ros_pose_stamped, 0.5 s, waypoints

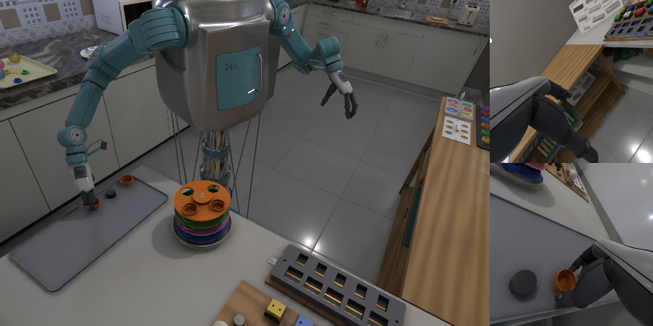R 13 -538 871, 0 0 -100, 93 -36 0, 26, tips 15 18 124, 15 75 125, 7 44 74. L 360 283 1113, 0 0 -100, -100 0 0, 96, tips 15 12 123, 21 -106 124, 4 -106 125. Base. Camera 842 -706 1632, -54 58 -61, 69 72 8
right_pose: {position: {x: 0.0129, y: -0.5384, z: 0.8710}, orientation: {x: -0.823, y: -0.568, z: 0.002, w: 0.001}}
right_gripper: {position: 0.0259}
right_thumb: {thumb_x: 0.0150, thumb_y: 0.0183, thumb_z: 0.1244}
right_index: {index_x: 0.0146, index_y: 0.0747, index_z: 0.1253}
right_middle: {middle_x: 0.0067, middle_y: 0.0436, middle_z: 0.0736}
left_pose: {position: {x: 0.3599, y: 0.2826, z: 1.1130}, orientation: {x: -0.707, y: 0.707, z: 0.000, w: 0.000}}
left_gripper: {position: 0.0960}
left_thumb: {thumb_x: 0.0151, thumb_y: 0.0120, thumb_z: 0.1231}
left_index: {index_x: 0.0212, index_y: -0.1057, index_z: 0.1242}
left_middle: {middle_x: 0.0041, middle_y: -0.1062, middle_z: 0.1253}
base: {forward: 0.0000, left: 0.0000, turn_left: 0.000}

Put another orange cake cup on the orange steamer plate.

right_pose: {position: {x: 0.0204, y: -0.5309, z: 0.9181}, orientation: {x: -0.794, y: -0.608, z: 0.003, w: 0.001}}
right_gripper: {position: 0.0097}
right_thumb: {thumb_x: 0.0160, thumb_y: 0.0299, thumb_z: 0.1222}
right_index: {index_x: 0.0161, index_y: 0.0615, index_z: 0.1232}
right_middle: {middle_x: 0.0067, middle_y: 0.0437, middle_z: 0.0681}
left_pose: {position: {x: 0.3599, y: 0.2825, z: 1.1130}, orientation: {x: -0.707, y: 0.707, z: 0.000, w: 0.000}}
base: {forward: 0.0001, left: 0.0001, turn_left: 0.000}
